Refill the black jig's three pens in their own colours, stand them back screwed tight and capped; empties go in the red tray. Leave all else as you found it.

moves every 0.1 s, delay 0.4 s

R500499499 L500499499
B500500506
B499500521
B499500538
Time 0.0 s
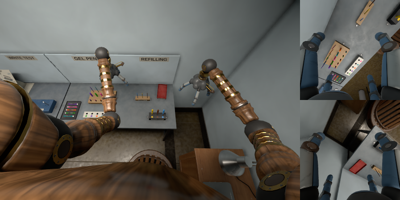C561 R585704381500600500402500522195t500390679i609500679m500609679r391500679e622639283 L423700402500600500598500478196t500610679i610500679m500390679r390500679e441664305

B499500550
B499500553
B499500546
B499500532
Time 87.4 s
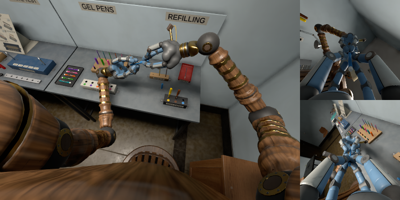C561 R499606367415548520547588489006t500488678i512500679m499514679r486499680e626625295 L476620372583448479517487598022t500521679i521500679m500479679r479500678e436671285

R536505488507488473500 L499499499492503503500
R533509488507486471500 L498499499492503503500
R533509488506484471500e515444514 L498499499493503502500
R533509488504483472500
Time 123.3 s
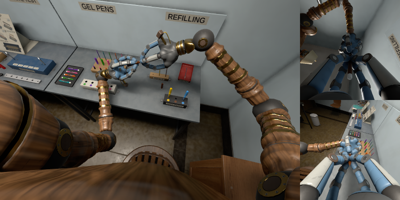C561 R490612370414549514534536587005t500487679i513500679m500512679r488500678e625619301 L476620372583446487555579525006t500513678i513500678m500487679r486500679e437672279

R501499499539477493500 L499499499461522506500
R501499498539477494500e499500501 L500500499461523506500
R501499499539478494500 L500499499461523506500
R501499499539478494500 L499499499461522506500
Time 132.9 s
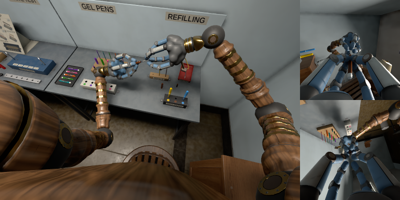C561 R495609369414549514450425457018t500481679i519500679m500519678r481500679e626622299 L476620372587454481479432570006t500514678i513500679m500488679r486501678e432671284

Rt500505500i495500500m500495500r506500500
Rt500505500i493500499m500494499r506500499
Rt500505500i494500499m500494499r506500499
Rt500505500i494500500m500495500r506500500
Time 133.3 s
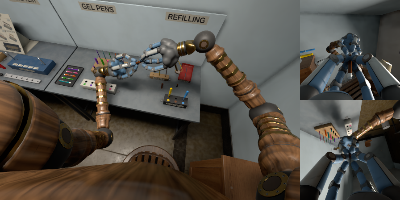C561 R490613370413548515451424457014t500484679i518500680m500518679r483500679e623624299 L476620372587454481479432570006t500514678i513500679m500488679r486501678e433671284

Rt500506500i494500500m500495500r506500500
Ri493500499m500493499r506500499
Rt500504497i494500496m500494496r506500496
Rt500507495i490499493m500489493r511500493
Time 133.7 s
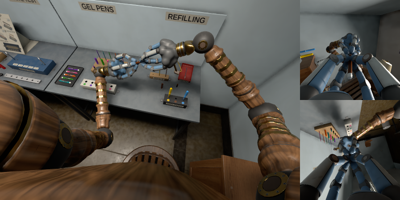C561 R490613370413548515451424457005t500488680i513500680m500513679r488500680e623624299 L476620372587454481479432570006t500514678i513500679m500488679r486501678e432671284

R500499498t500509493i487500491m500487491r514500491
R506496498i488500492r513500492
R515491496t500508495i488500493e510495495
R527484494e516492491 Lt499493496i489501493m500510495
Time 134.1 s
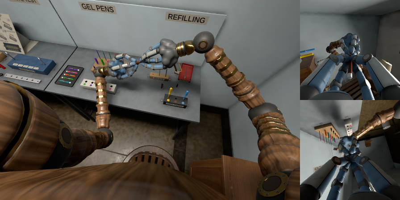C561 R490613370413548515451424457001t500490680i511500680m500511680r490500680e623624299 L476620372587454481478432570006t500514678i513500679m500488679r486501678e432671284

R536480492e519492487
R540478492e520492485
R541478494e520490486
R543486502501499495500
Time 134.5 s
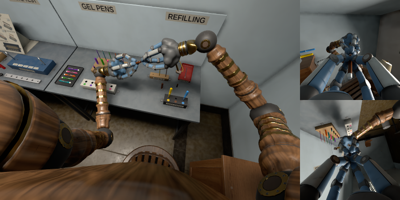C561 R494610369413548515451424457000t500491679i510500679m500511679r491500679e627622297 L476620372587453481478432570006t500514678i513500679m500488679r486501678e433671284

R544497512502500490500
R539513524502501484500
R533525533502502480500e510464515
R529530537503502479500e505464519
